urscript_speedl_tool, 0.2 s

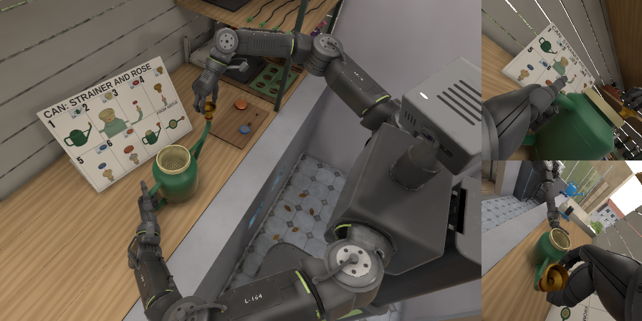R -54 599 644, 1 100 1, -60 1 -80, 44, tips 13 11 105, 20 68 105, 5 67 105, -8 33 52, -17 33 47. L -177 735 411, 55 -1 84, 84 1 -55, 0, tips 57 -79 67, 19 -36 49, 4 -35 44, -10 -35 44, -24 -39 54. Base. Camera 834, 7 81 59, 100 -9 0

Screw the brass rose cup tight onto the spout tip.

speedl(in_tool([-0.002, -0.001, 0.004, 0.01, 0.03, 1.98]), a=5) # right
rq_move(163) # right
set_thumb([-0.006, -0.037, 0.008]) # right
set_index([0.001, 0.018, 0.005]) # right
set_middle([-0.002, 0.020, 0.008]) # right
set_ring([0.000, 0.000, -0.005]) # right
set_little([-0.002, 0.000, -0.007]) # right
speedl(in_tool([0.000, 0.000, 0.000, 0.00, 0.00, 0.00]), a=5) # left
rq_move(255) # left
set_thumb([0.000, 0.000, 0.000]) # left
set_index([0.000, 0.000, 0.000]) # left
set_middle([0.000, 0.000, 0.000]) # left
set_ring([0.000, 0.000, 0.000]) # left
set_little([0.000, 0.000, 0.000]) # left
set_base([0.000, 0.000, 0.00])
